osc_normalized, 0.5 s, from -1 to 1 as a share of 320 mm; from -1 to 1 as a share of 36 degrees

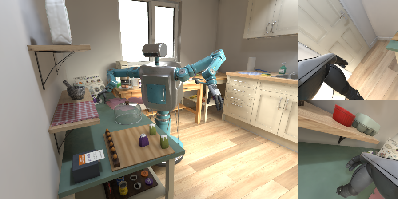R 424 -445 110, 24 1 -97, 10 -99 2, 61, tips 15 9 125, 24 85 126, 6 85 126. L 349 530 210, 0 0 -100, -73 -68 0, 96, tips 15 12 123, 21 -106 124, 4 -106 125. Base. Camera 1371 657 556, -82 -49 -30, -51 86 -2

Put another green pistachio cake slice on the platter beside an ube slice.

[0.279, 0.336, 0.001, 0.010, 0.005, 0.567, -0.26, 0.000, 0.000, 0.000, 0.000, 0.000, 0.000, 0.000, 0.000, 0.000, 0.000, 0.000, 0.000, 0.000, 0.000, 0.000, -1.00, 0.000, 0.000, 0.000, 0.000, 0.000, 0.000, 0.000, 0.000, 0.000, 0.000, 0.000, 0.000]
